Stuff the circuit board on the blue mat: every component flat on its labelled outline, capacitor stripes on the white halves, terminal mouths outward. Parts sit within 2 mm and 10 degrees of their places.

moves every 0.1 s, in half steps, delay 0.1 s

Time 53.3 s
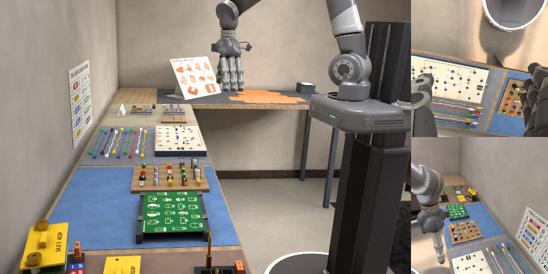C517 R519562642500600500526500404152t500408676i530590678m500590678r470590678e600447610

hold
B504500506
B515500521
B528501539
R493502493 B536502551
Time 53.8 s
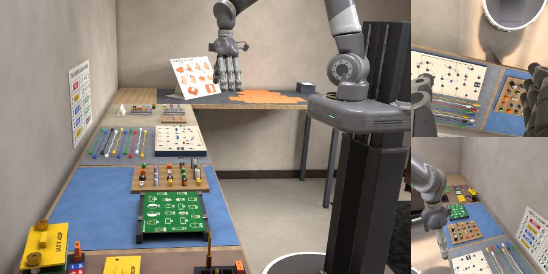C517 R513562637499600500530500405152t500408676i530590678m500590678r470590678e597447608

B537502552
B530501542
B519501526
hold
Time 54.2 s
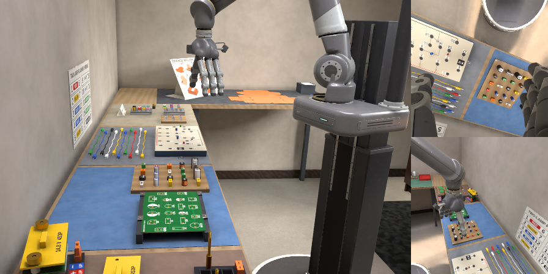C517 R494563612500600500544500410152t500408676i530590678m500590678r470590678e581447596

R503498506
hold
R500500500
hold
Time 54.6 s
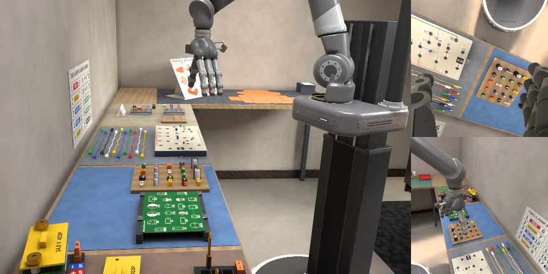C517 R494562612500600500544500410152t500408676i530590678m500590678r470590678e580447595

hold
hold
hold
hold
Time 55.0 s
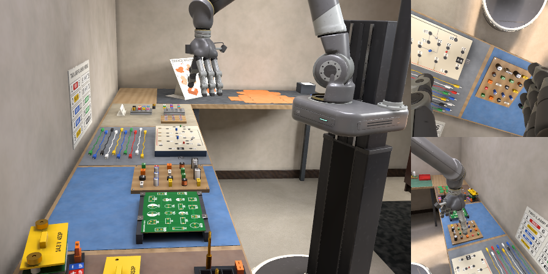C517 R494562612500600500544500410152t500408676i530590678m500590678r470590678e580447595

Ri500504498r500504498
Ri500515493r500515493
Ri500524487r500524487
Ri500528483r500528483
Ri500521485r500521485
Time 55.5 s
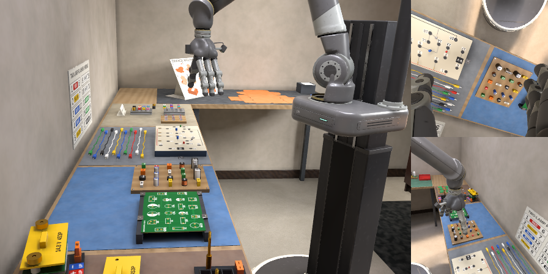C517 R494562612500600500544500410152t500408676i530603672m500590678r470603672e580447595

hold
hold
Ri500502498r500502498
Rt500503500m500498500
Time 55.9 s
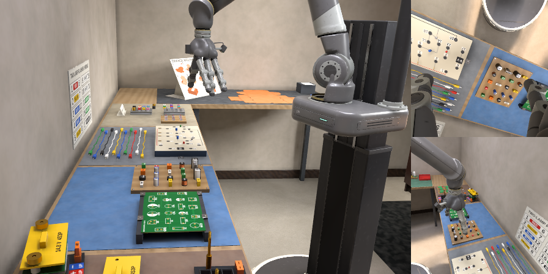C517 R494562612500600500544500410152t500407676i530624657m500590678r470624657e580447595

R500500500500502500500t500511500m500489500
R498500498t500512500m500488500
R492500495500508500500t500511499m500489499
R487500491500516500500t500508499m500490499
R483500488500520500500t500507500m500489500
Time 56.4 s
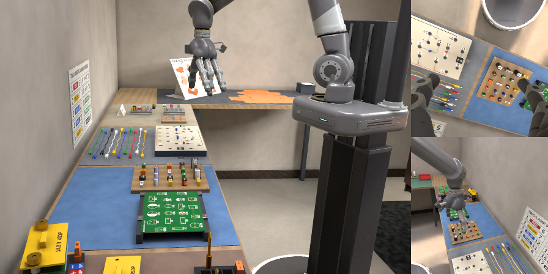C517 R493562611500600500540500408132t500421676i530624657m500576678r470624657e579447595

R481500486500522500500t500506500m500488500
R479500486498524500500t500507500m500488500
R479500486498524500500t500507500m500488500
R479500486500524500500t500508500m500488500
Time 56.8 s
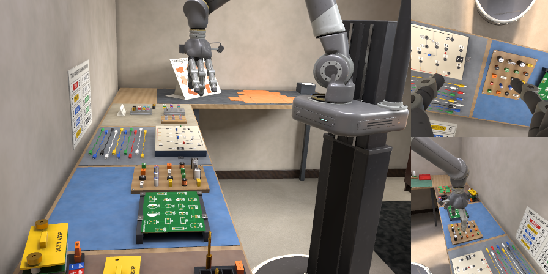C517 R489562608500600499525499403113t500427676i530624657m500564678r470624657e576448595

R479498486500524500500t500508499m500488500
R481500486500526500500t500509500m500488500
R479500486500526500500t500509500m500488500
R479500486500524502500t500510500m500488500
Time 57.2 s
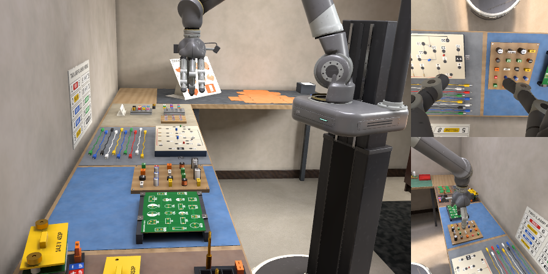C517 R484562605500600499505499400090t500436676i530624657m500550678r470624657e572449595

R479500486498524502500t500510500m500488500
R481500486498524500500t500510500m500488500
R479500486500524500500t500509500m500488500
R479500486500524500500t500511500m500495500
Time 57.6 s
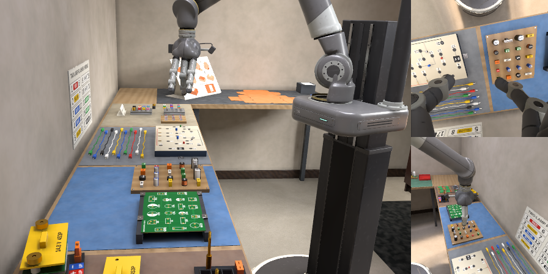C517 R480562602500600498486498401066t500446676i530624657m500536678r470624657e569451595

R481500486500524500500t500512500m500495500
R479500486500524502500t500512500
R479500484498524502500t500512500
R481498484498524500500t500513500
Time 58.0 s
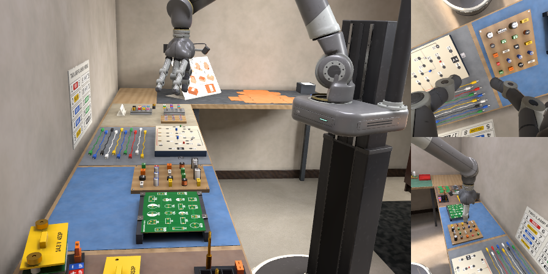C517 R475562599499600498467498406046t500458676i530624657m500528678r470624657e565452594

R479500486500524500500t500505499i500499501m500492498r500499501
R479502486500524502500t500502500i500501500m500499500r500501500
R479500486500524502500t500504499i500500501m500496499r500500501
R481498486500524500500t500503500i500500499m500504501r500500499
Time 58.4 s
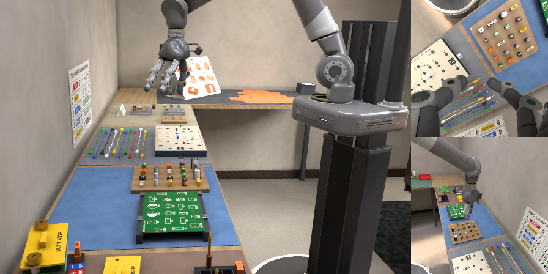C517 R470563596499600498450498414032t500467676i530625657m500523677r470625657e562454592

R479500486500524500500t500503500i500499500r500499500
R479500484498524502500i500501499r500501499
R479498484498526502500
R481500486500526502500
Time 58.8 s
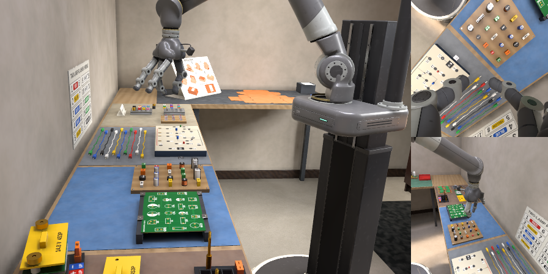C517 R465562592498600497432497427033t500470676i530625657m500527678r470625657e558456590

R481502486500524500500
R479510486500524500500
R479524486500524502500
R479550486500524502500
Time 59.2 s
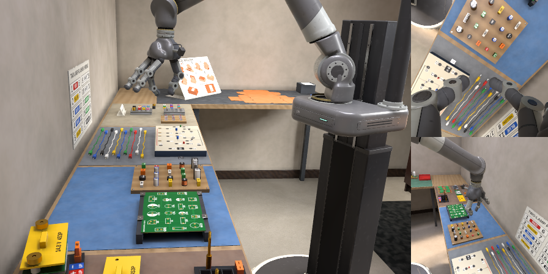C517 R461563589498600498420497440033t500470676i530625657m500527678r470625657e555458589

R479576486500524502500
R479596484500524502500
R479602484500524502500
R481600486500524502500
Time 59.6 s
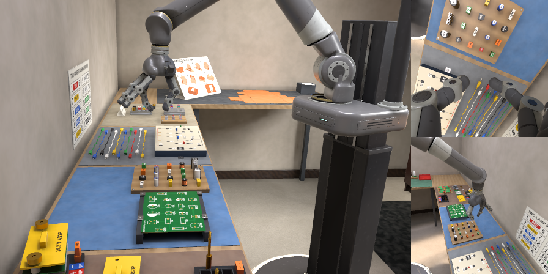C517 R456579586497600498410496456033t500471676i530625657m500527678r470625657e546463587

R479592486500524502500
R479568486500524502500
R481540486500524502500
R483516486500522502500
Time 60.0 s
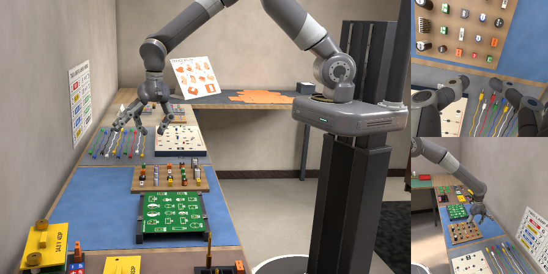C517 R452599583496600499403496474033t500471676i530625657m500527678r470625657e536473584

R485504489500518502500
R491502493500512502500
R494500497500506502500
R498498498
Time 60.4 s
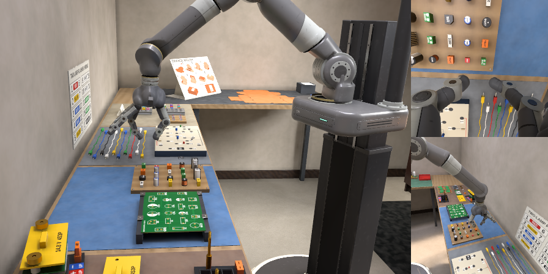C517 R448601581495600500401495488033t500471676i530625657m500527678r470625657e533476581

hold
R500500500500500500500
hold
Rt500502500m500498500
R492504495t500505500m500495500
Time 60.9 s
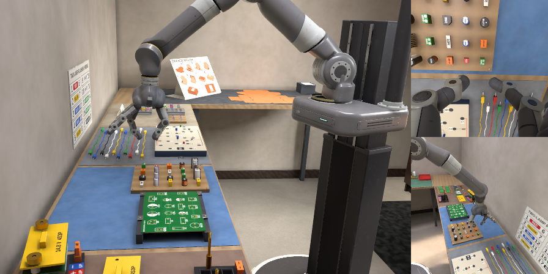C517 R448601580495600500401495489033t500471676i530625657m500527678r470625657e533476581

R485512491
R485532493t500505500m500495500
R488552495t500502499m500497499
R494566497t500508498i500496504m500488496r500496504
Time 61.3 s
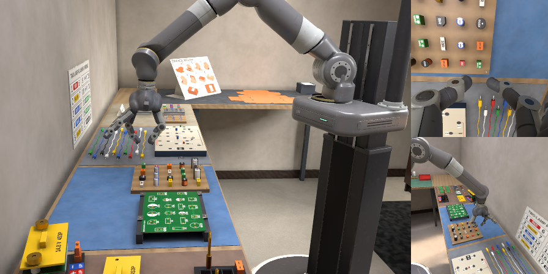C517 R445606579495600500401495489023t500476676i530625657m500522678r470625657e530479580

R498572500t500501500i500500501m500498500r500500501
R500572500t500506498i500496504m500491497r500496504
R500566500t500499501i500501499m500505502r500501499
R500546500
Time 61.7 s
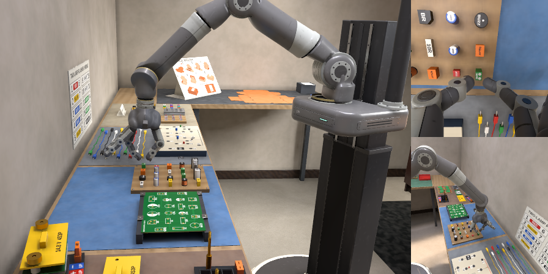C517 R445622579496600500401496489011t500480674i530622659m500514676r470622659e524488580

R500524500
R500508500i500503497r500503497
hold
hold
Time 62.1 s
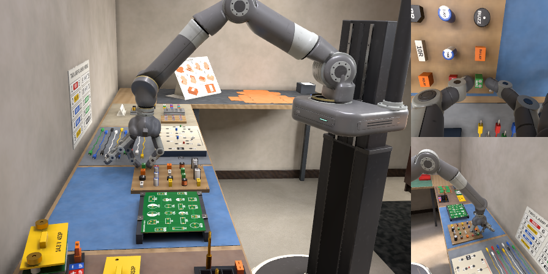C517 R445627579495600500401495489018t500478676i530622659m500520678r470622659e522492580

hold
Rt500504500i500502498m500496500r500502498
hold
Rt500504500m500495500
Rt500504500i500503497m500495500r500503497
Rt500504500m500495500
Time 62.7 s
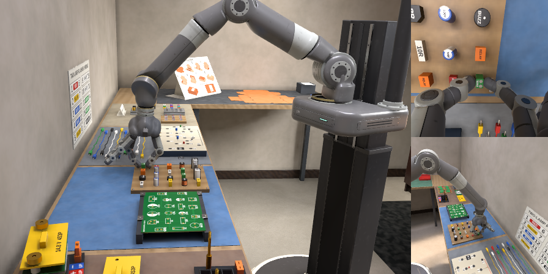C517 R445627579495600500401495489011t500482676i530621660m500516678r470621660e522492580

Rt500502500i500503497m500497499r500503497
Rt500503498i500499500m500495497r500499500
Rt500503498i500497502r500497502
R500498500t500505498i500497503m500493497r500497503
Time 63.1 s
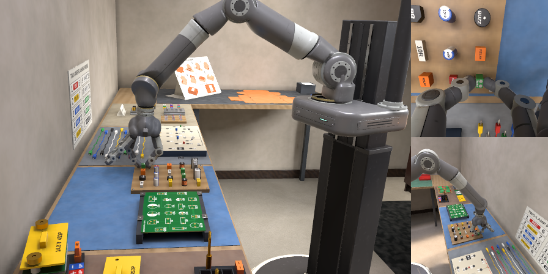C517 R445627579495600500401495489009t500482676i530618663m500515678r470618663e522492580

R500490500i500499501m500493498r500499501
R502476500
R502456498
R505446492500494500500i500499501r500499501
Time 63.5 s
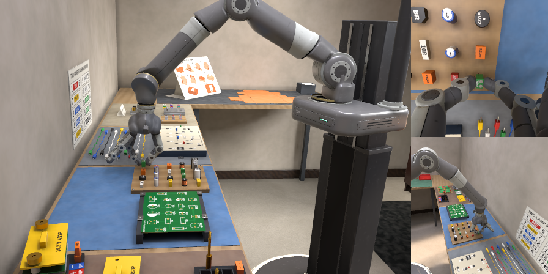C517 R445623579495600500401495489009t500483675i530615665m500515678r470615665e523490580

R514456477500482500500
R528474454500466500500
R544488430500446500500
R558496413500432498500
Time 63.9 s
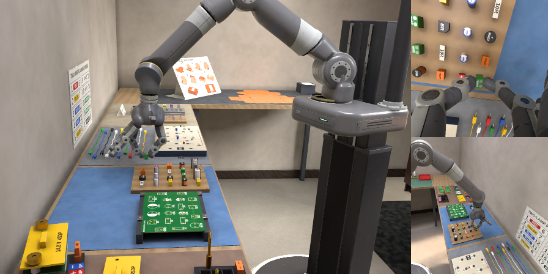C517 R449615571495600499405494469009t500483676i530614666m500515678r470614666e528483579

R563500403500426498500
R563500399500424498500
R563500399500424500500
R565500399500424500500
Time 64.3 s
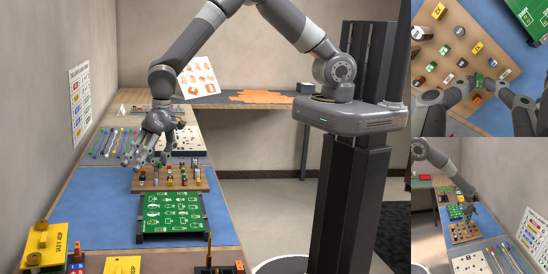C517 R463615549497600496438495422008t500483676i530614666m500515678r470614666e532477576

R565500399500424498500
R561502403500428498500
R554506414498436498500
R542510435498450500500
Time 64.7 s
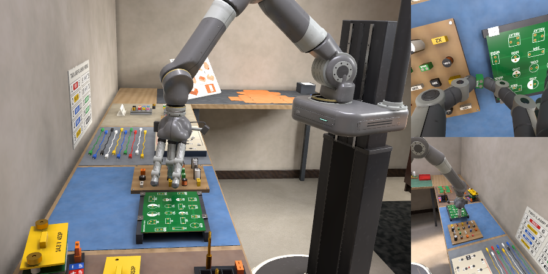C517 R477615527499600495490495401008t500483676i530614666m500515678r470614666e535475570

R523512462500470500500
R512510481500486500500
hold
hold
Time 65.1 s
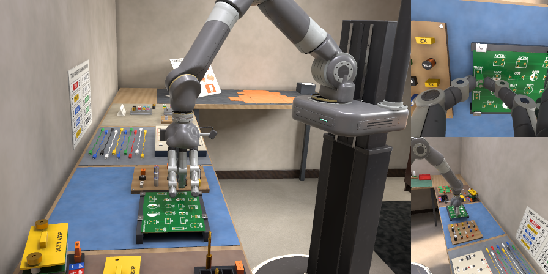C517 R482617519500600495512495401008t500483676i530614666m500515678r470614666e534477567

hold
hold
R500506502
R500510502
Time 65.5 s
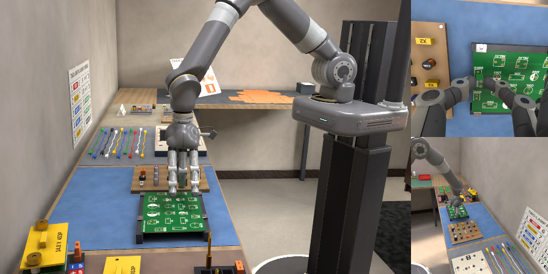C517 R482617519500600495511495401008t500483676i530614666m500515678r470614666e534477567

R500512502
R498512502
R498510502
R500508500
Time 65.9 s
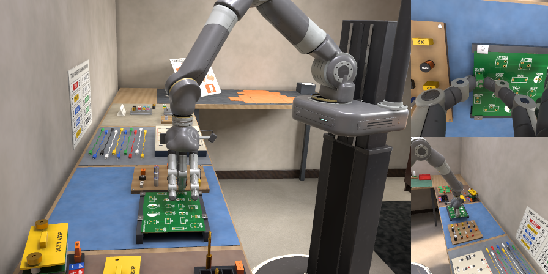C517 R482620520500600495511495401008t500483676i530614666m500515678r470614666e533478566

R502506500
R502506500
R500504500
hold
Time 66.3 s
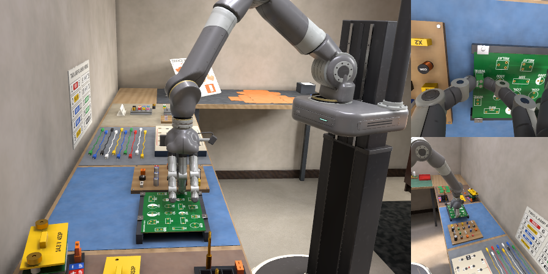C517 R482622520500600495511495401008t500483676i530614666m500515678r470614666e533479566

hold
hold
R500504500
R500506500t500503499m500495498
R500504500t500501500m500498500
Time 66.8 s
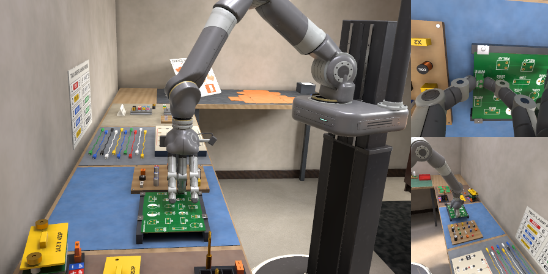C517 R482622520500600495511495401009t500483676i530614666m500515678r470614666e532479566

Rt500499500m500501500
Rt500498500m500502500
Rt500497500m500503500
hold
Ri500501499r500501499
Ri500506495r500506495
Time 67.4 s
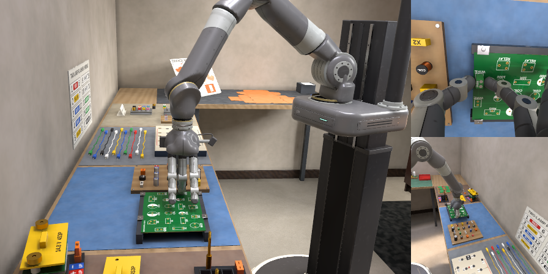C517 R482623520500600495511495401015t500480676i530614666m500518678r470614666e532480566

Rt500499500i500508493r500508493
R500492500i500508493r500508493
R500482500i500505495r500505495
R500468502i500504497r500504497
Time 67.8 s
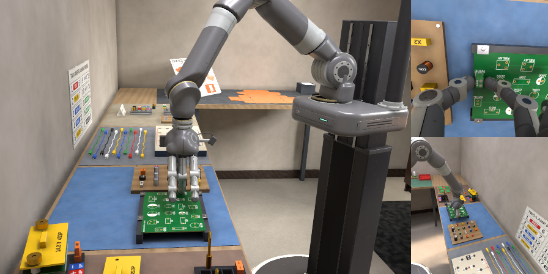C517 R482621520500600495511495401016t500479676i530622659m500519678r470622659e532479566

R497458506500504500500t500498500m500502500
R485466515500520500500
R474484526500536498500t500498500
R460496541500554498500e495502514
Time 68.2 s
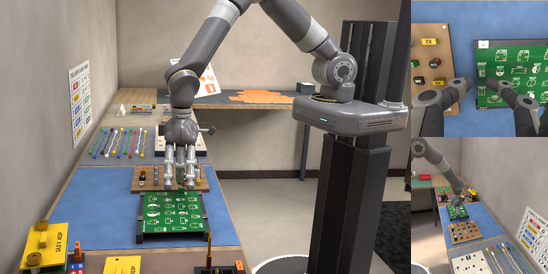C517 R480614522500600495500495400019t500478676i530625657m500520678r470625657e536475568

R451500552500566500500
R447500556500572500500
R447502554500574500500
R451514552500568500500
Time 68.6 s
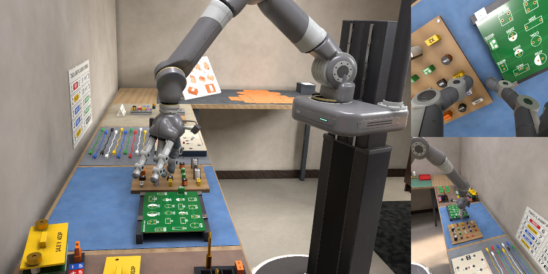C517 R469614534498600496451495413020t500477676i530625657m500521678r470625657e534476570

R458528546500560500500
R471542532502542502500
R484548517502522502500
R493536505500508502500
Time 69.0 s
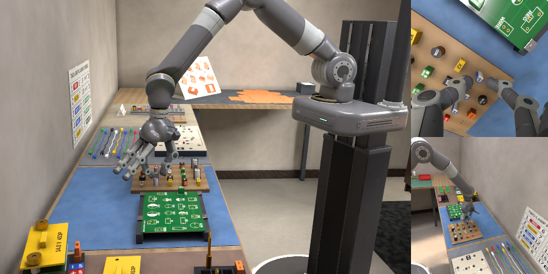C517 R461621542497600497421496439020t500477676i530625657m500521678r470625657e530482569

R498520502
hold
hold
hold
